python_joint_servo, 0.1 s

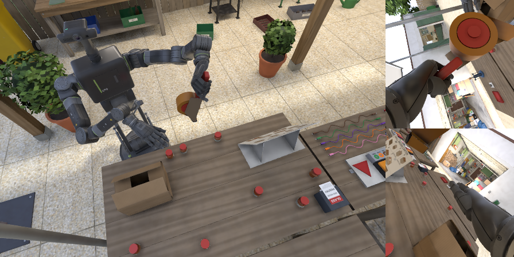R joints 69 4 -48 90 26 -79 34, 581 77 384, 34 16 -93, 84 39 37, 29, tips 55 104 75, 27 143 97, 5 153 102, -18 145 98, -40 123 86. L joints 109 37 -55 45 92 -71 -96, 673 344 650, 88 15 -46, -15 99 3, 0, tips 21 -66 104, 22 -70 127, 5 -29 83, -8 -27 74, -18 -27 78. Torso joints 377. Base. Camera 1135 19 1281, -48 24 -84, 52 86 -5
right.servo_j([1.203, 0.075, -0.838, 1.564, 0.460, -1.378, 0.588])
right.gripper.move(0.029)
right.move_thumb(0.055, 0.104, 0.075)
right.move_index(0.027, 0.143, 0.097)
right.move_middle(0.005, 0.153, 0.102)
right.move_ring(-0.018, 0.145, 0.098)
right.move_little(-0.040, 0.123, 0.086)
left.servo_j([1.906, 0.651, -0.956, 0.788, 1.610, -1.238, -1.677])
left.gripper.move(0.000)
left.move_thumb(0.021, -0.066, 0.104)
left.move_index(0.022, -0.070, 0.127)
left.move_middle(0.005, -0.029, 0.083)
left.move_ring(-0.008, -0.027, 0.074)
left.move_little(-0.018, -0.027, 0.078)
torso.move(0.377)
base.move(0.000, 0.000, 0.000)

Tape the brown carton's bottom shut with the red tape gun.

right.servo_j([1.198, 0.088, -0.830, 1.570, 0.468, -1.372, 0.582])
right.move_thumb(0.056, 0.103, 0.075)
right.move_index(0.026, 0.144, 0.096)
left.servo_j([1.914, 0.633, -0.961, 0.775, 1.606, -1.242, -1.665])
left.move_thumb(0.020, -0.082, 0.089)
left.move_index(0.021, -0.056, 0.125)
left.move_middle(0.005, -0.026, 0.076)
left.move_ring(-0.008, -0.027, 0.072)
left.move_little(-0.015, -0.026, 0.077)
base.move(0.004, -0.013, -0.020)
